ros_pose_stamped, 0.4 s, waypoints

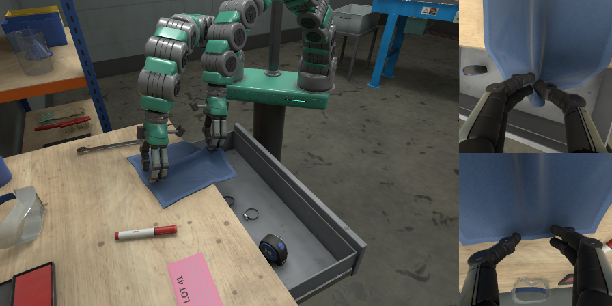R 891 -172 181, 29 -14 -95, 60 79 7, 46, tips 0 -32 145, 12 31 147, -12 31 147. L 733 -52 184, 38 -2 -92, -62 -75 -24, 0, tips 0 8 144, 12 -9 146, -12 -10 146. Camera 1422 225 694, -77 -25 -59, -29 96 -3
right_pose: {position: {x: 0.8907, y: -0.1725, z: 0.1808}, orientation: {x: 0.321, y: 0.933, z: -0.017, w: 0.161}}
right_gripper: {position: 0.0463}
right_thumb: {thumb_x: 0.0000, thumb_y: -0.0323, thumb_z: 0.1455}
right_index: {index_x: 0.0115, index_y: 0.0311, index_z: 0.1467}
right_middle: {middle_x: -0.0115, middle_y: 0.0311, middle_z: 0.1467}
left_pose: {position: {x: 0.7334, y: -0.0522, z: 0.1845}, orientation: {x: -0.916, y: 0.351, z: -0.186, w: 0.060}}
left_gripper: {position: 0.0000}
left_thumb: {thumb_x: 0.0000, thumb_y: 0.0075, thumb_z: 0.1436}
left_index: {index_x: 0.0115, index_y: -0.0088, index_z: 0.1457}
left_middle: {middle_x: -0.0115, middle_y: -0.0097, middle_z: 0.1461}

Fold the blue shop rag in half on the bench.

right_pose: {position: {x: 0.8910, y: -0.1723, z: 0.1727}, orientation: {x: 0.321, y: 0.933, z: -0.016, w: 0.161}}
right_gripper: {position: 0.0464}
right_thumb: {thumb_x: 0.0000, thumb_y: -0.0327, thumb_z: 0.1458}
right_index: {index_x: 0.0115, index_y: 0.0309, index_z: 0.1470}
right_middle: {middle_x: -0.0115, middle_y: 0.0309, middle_z: 0.1470}
left_thumb: {thumb_x: 0.0000, thumb_y: 0.0007, thumb_z: 0.1406}
left_index: {index_x: 0.0115, index_y: -0.0028, index_z: 0.1434}
left_middle: {middle_x: -0.0115, middle_y: -0.0033, middle_z: 0.1436}
